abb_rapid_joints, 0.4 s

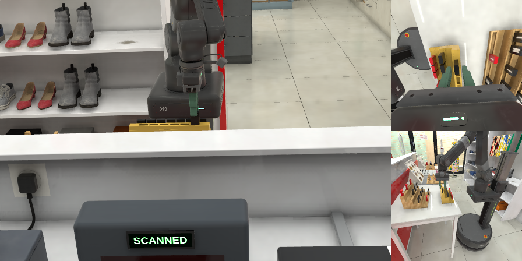R joints -19 32 99 0 49 -72, 483 76 148, 0 0 -100, 100 1 0, 26. Torso joints 475. Base. Camera 2020 253 751, -91 -10 -40, -9 99 -5
MoveAbsJ [-18.8,31.9,99.2,0.0,48.8,-72.0], vmax, fine, tool0;
g_MoveTo 26.0;
Set_torso [474.8];
Set_base [0.0,0.0,0.0];

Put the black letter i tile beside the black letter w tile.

MoveAbsJ [-17.4,26.4,91.6,0.0,61.8,-73.2], vmax, fine, tool0;
